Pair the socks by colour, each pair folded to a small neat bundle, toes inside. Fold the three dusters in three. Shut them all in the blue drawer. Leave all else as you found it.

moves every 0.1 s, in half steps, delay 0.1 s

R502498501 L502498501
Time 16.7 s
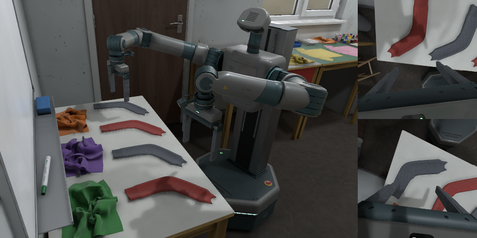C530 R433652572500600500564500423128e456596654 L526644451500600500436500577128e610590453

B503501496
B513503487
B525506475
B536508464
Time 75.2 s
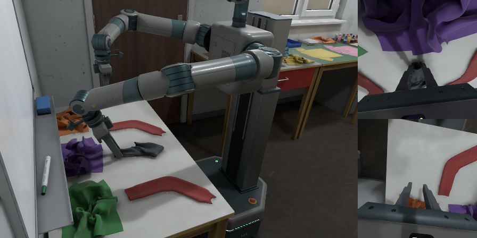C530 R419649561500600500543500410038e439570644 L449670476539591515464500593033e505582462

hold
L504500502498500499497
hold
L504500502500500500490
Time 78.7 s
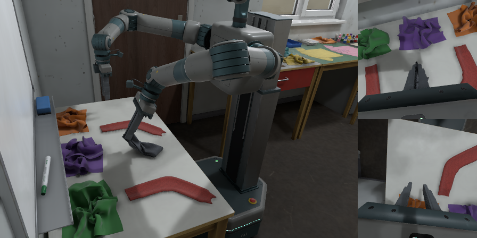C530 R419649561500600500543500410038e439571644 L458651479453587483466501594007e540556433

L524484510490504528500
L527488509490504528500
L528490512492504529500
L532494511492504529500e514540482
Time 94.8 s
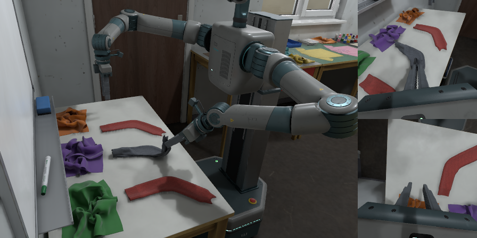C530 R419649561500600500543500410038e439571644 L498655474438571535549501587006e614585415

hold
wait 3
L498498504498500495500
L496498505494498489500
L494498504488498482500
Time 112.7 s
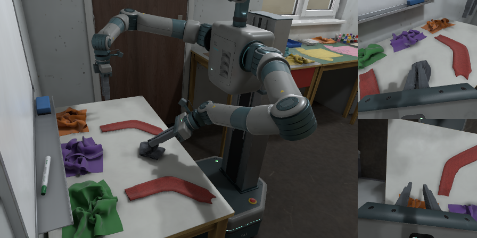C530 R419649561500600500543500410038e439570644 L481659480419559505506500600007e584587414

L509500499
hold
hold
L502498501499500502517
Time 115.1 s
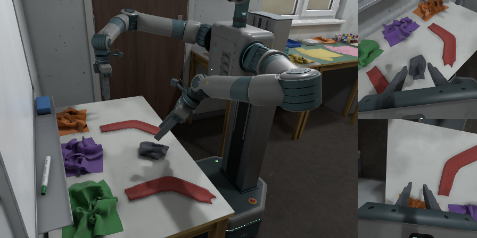C530 R419649561500600500543500410038e439570644 L488647481443582509517501599070e583567416

R505500489 L498498514499504493494
R512502472500500500496 L496500529497508486488
R519504454 L491502546496512479500
R525506441 L491504557494516474494
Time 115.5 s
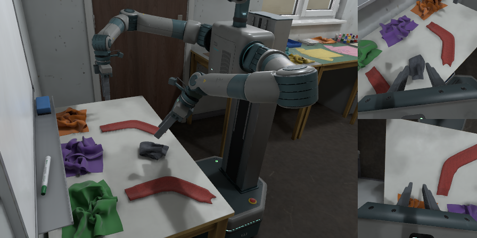C530 R421649558500600500543500410034e439570640 L488647484448585510520500598058e577563417

R530508430 L487504566491518470500
R533508423 L488504575490520467494e367434559
R534508421 L487506581489522465500
R531510422 L486506583489522465494
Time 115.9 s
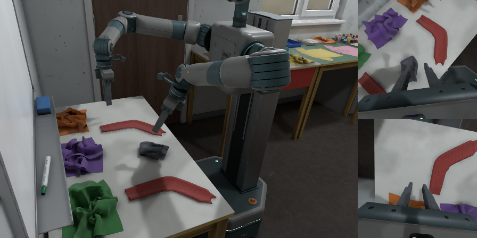C530 R425651546501600500543500410034e438571629 L485648495464593510530501595046e557554425

R530512428 L486508583488522467500
R527516436 L487510581487520469500
R523520445 L487520581488520471500
R519528454 L487530581488518473494e380496593
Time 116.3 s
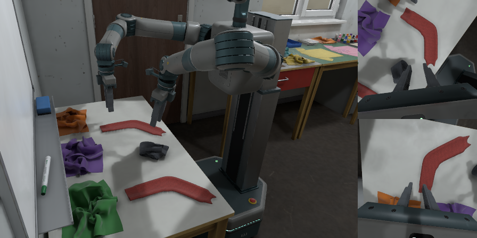C530 R429653535501600500543500410034e439573619 L483650507483598507541501591040e536548438

R517536459 L487544581489518476500e383512596
R515542465 L487556581490516478500e390522597
R512544471 L490560570490514483500e406534584
R509544478 L493558553492510488500
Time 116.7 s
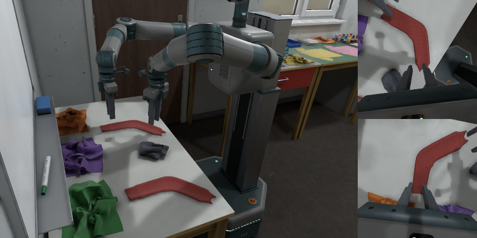C530 R432660529501600500543500410034e439577612 L480658520496600502549500587034e519550453

R508538486 L497550533
R504534495 L499544517
R503530499 L500538506
R502528501 L501534503500500500500
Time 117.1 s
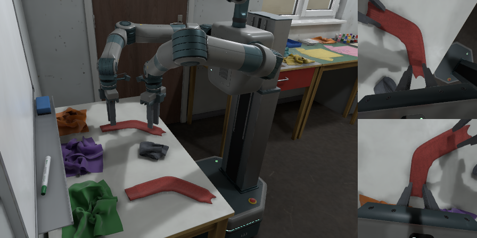C530 R432666527500600500543500410034e439581610 L480666524499600499552501586034e512555459

R502526501 L502528501
R502524501 L502524501
R502518501 L502520501
R502514501 L502516501
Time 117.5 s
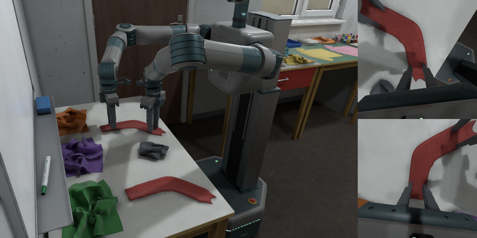C530 R432670527501600500543500410034e439583610 L480670524500600500552501586034e511558459

hold
hold
hold
hold
hold
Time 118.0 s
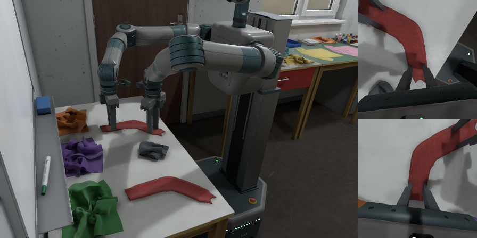C530 R432671527500600500543500410034e439584610 L480671524500600500552500586034e511559459

R502500501500500500493 L503504499500500500493
hold
hold
L501504498
R503500499500500500494 L501504498500500500495
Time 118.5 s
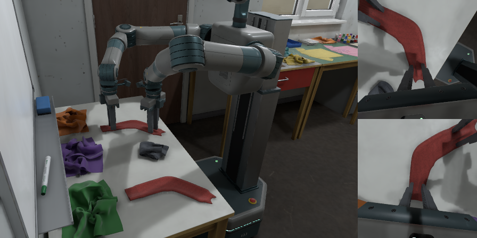C530 R432671527500600500543500410027e439584610 L480671524500600500552500586027e511559459

hold
hold
R502500501
R502500501500500500495 L503504499497500501493
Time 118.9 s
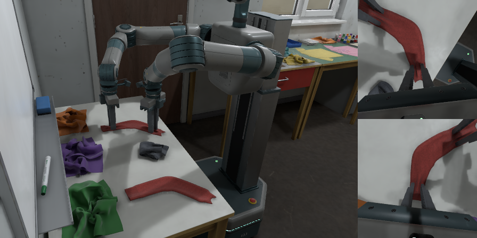C530 R432671527500600500543500410021e439584610 L480671524500600500552500586022e511559458

hold
hold
L503504499500500500500
R502500501500500500494 L501504498500500500495
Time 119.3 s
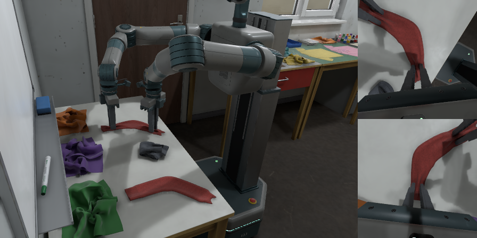C530 R432671527500600500543500410016e439584610 L480671524499600500552501586015e511559459

hold
hold
hold
R502500501500500500497 L501504498500500500497
L501504498500500500497
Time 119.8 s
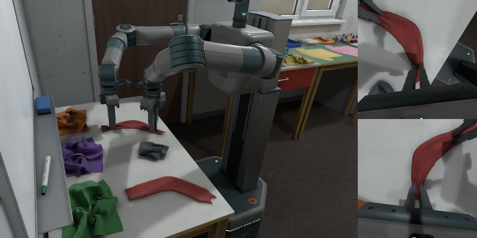C530 R432671527500600500543500410006e439584610 L479671524500600500552500586006e511559459

hold
hold
R500500500500500500495 L503504499498500499495
hold
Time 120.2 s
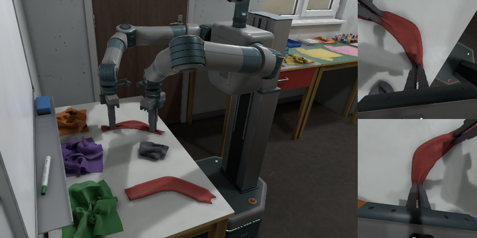C530 R432671527500600500543500410003e439584610 L479671524500600500552500586003e511559458

hold
hold
R502500501
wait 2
R503474499 L503478497
R503448499 L504452495e513468495
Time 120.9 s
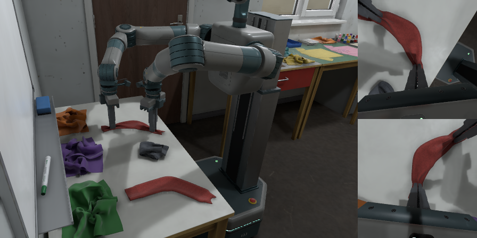C530 R432671527500600500543500410003e439584610 L479671524500600500552500585003e511559459

R504418495 L505422493e524448490
R505404493 L507404494e531436487
R511402485 L510402487e538440481
R515406476 L514406478500500500500e545444476
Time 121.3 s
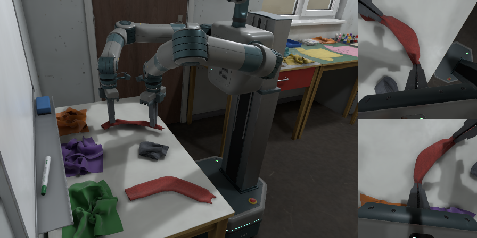C530 R433659526500600500543500410003e440576610 L480660523500600500552501585003e515550457

R519412465 L518414467
R520420458 L522420459
R522430459 L522430459
R519446465 L519444465
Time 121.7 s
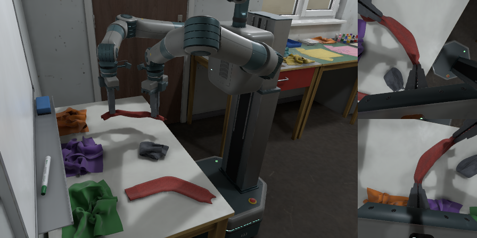C530 R435646521500600500543500410003e442569605 L482646518499600500552500586003e524542451

R514464478 L515466476
L507482488
L503492497
hold
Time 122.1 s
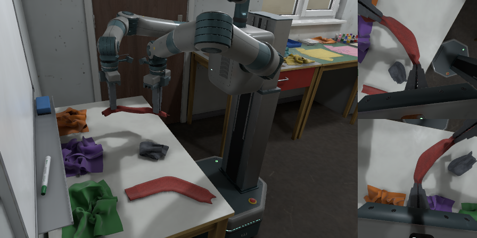C530 R437640517500600500543500410003e443567602 L484641514500600500552500585003e528540449

hold
hold
hold
B500507500
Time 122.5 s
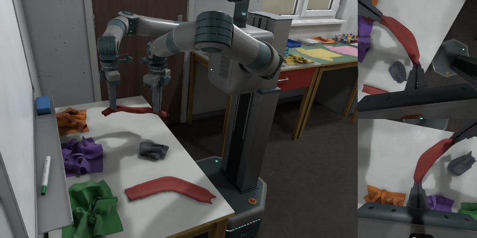C530 R437640517500600500543500410003e443567602 L484640514500600500552500585003e528540449

B500518500
B500532500
B500543500
B500553500
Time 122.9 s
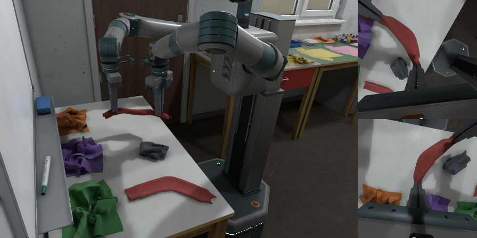C530 R442640507501600500543499410003e448567591 L489640503500600499552501585003e533540438

B500560500
B500564500
B500564500
B500561500
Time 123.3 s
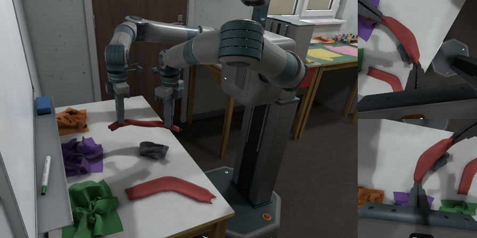C530 R453640482500600500543500410003e459567567 L500640479500600500552500585003e544540414

B500556500
B500548501
B500538501
B500526500
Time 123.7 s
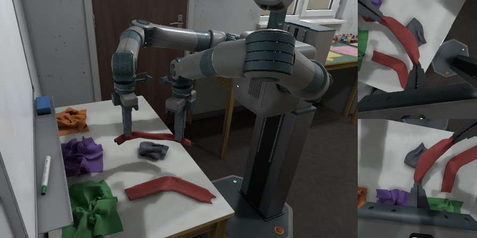C530 R462640462500600501543500410003e467567548 L509641459500600500552500586003e553540395

B500513500
hold
hold
hold
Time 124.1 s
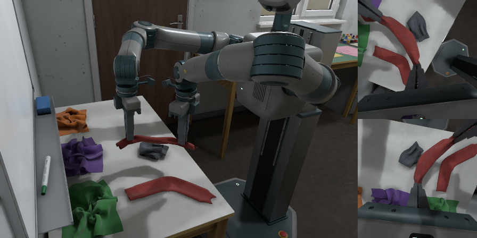C530 R463640460500600500543500410003e469567545 L510640457500600500552500586003e554540392

hold
R503498497
hold
hold
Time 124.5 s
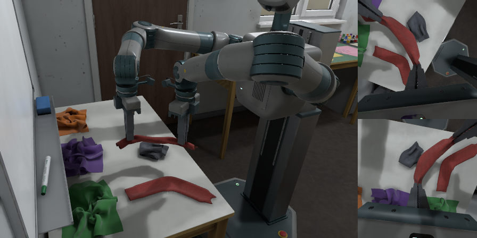C530 R463640459500600500543500410003e469567544 L511640456500600500552500586003e554540392

hold
hold
hold
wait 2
R507506488 L507506490
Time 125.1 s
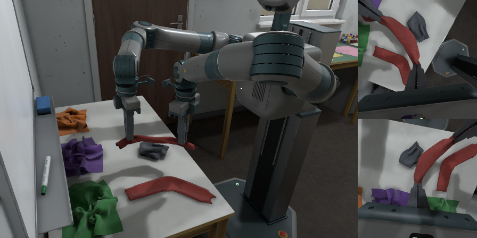C530 R463640460500600500543500410003e469567545 L511640456500600500552500586003e554540392

R513516475500498500500 L512514477500498500500
R521526455 L522526459
R527534442500496500500 L527534446500496500500
R532542431499496502500 L531542437500496500500
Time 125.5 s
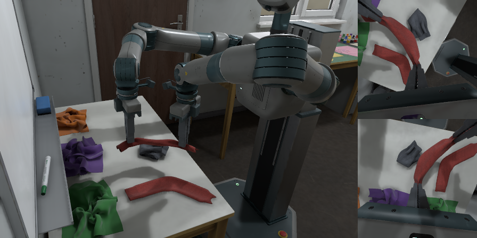C530 R465643455501600500544500410003e470569539 L512643453500600500551500586003e558543387

R534546425 L533546432500496500500e543534451
R537550424499496502500 L534548430e547534450
R537552424 L534550430500496500500e546538454
R533552427 L534552434e545540456
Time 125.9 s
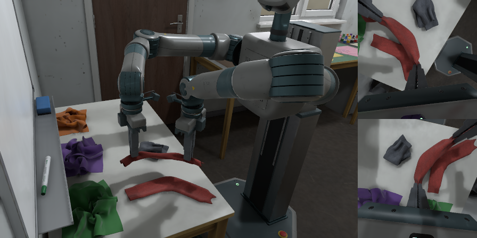C530 R470651443500600501545500411003e475574526 L517651441500600500549500587003e565548379

R530552435497498501500 L531552437
R527554442 L528554445
R526554450 L525554452e537566459
R522552459 L522552459e529566467
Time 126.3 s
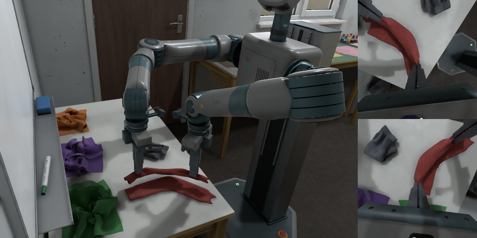C530 R475659433500600500546500411003e480581516 L522659431500600501548500588003e572555373

R519548467 L519548467e525558472
R514540478 L512538477
R507528488 L507530488
R504520495 L504520495
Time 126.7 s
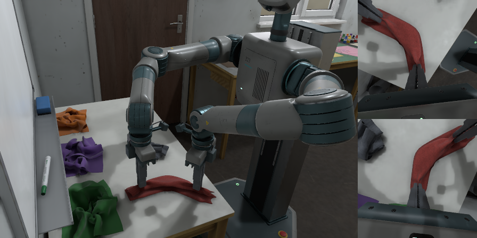C530 R478667427500600500546500411003e483585511 L525667426500600500548500588003e575562369

R503516499 L503516497
R502512501 L503512499
R502508501
L502504501
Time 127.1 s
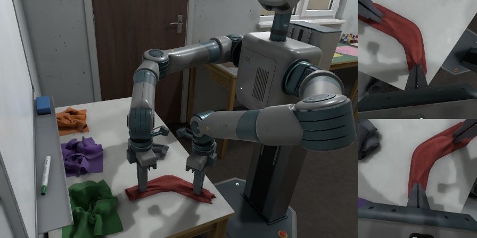C530 R478670426500600500546500411003e484587511 L525670425500600500548500588003e575564369

R501502503
hold
hold
hold
R501500503500500500510 L501500503498500499510
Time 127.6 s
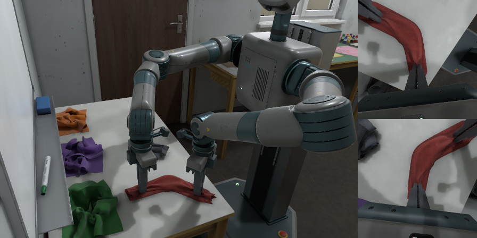C530 R478670426500600500546500411003e484587510 L525670425500600500548500588003e576564369

R501500503500500500506 L501500503498500499506
hold
L501498503500500500497
hold
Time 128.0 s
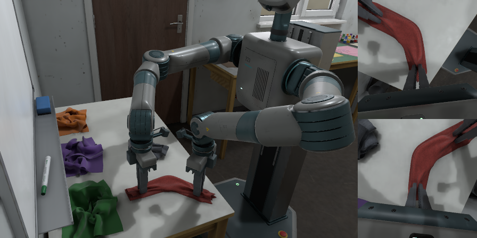C530 R478670426500600500546500411008e484587510 L525670425500600500548500588004e575564369

L500500500500500500505
R501498503500500500507 L500500500500500500512
hold
hold
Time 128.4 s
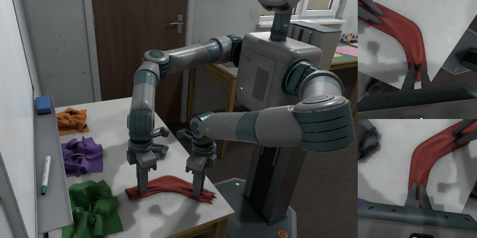C530 R478670426500600500546500411015e484587510 L525670425500600500548500588016e575564369

hold
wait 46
R501500503500500500508 L501500503500500500507
hold
hold
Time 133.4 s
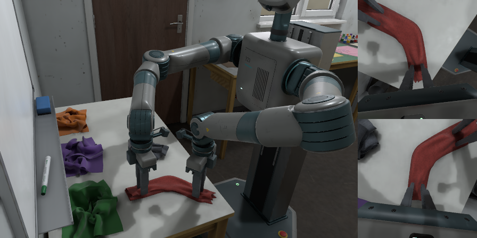C530 R478671426500600500546500411023e484587510 L525670425500600500548500588022e575564369

hold
R501498503500500500508 L501498503500500500508
hold
hold
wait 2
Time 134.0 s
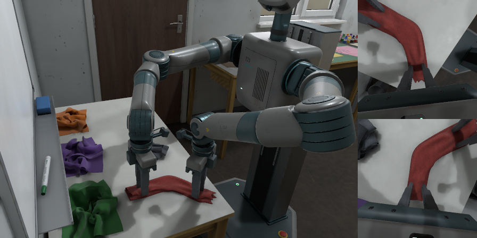C530 R478671426500600500546500411031e484587510 L525670425500600500548500588030e575564369

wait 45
R501498503500500500507 L501500503500500500508
hold
hold
hold
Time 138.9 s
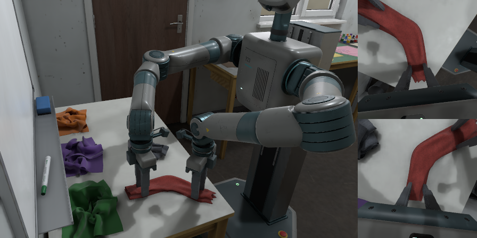C530 R478671426500600500546500411038e484587510 L525671425500600500548500588038e575565369

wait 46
R501488503500500500503 L501490503500500500503
R500472504 L501478503
R499450506 L501464503500500500503
R498432510 L501454503
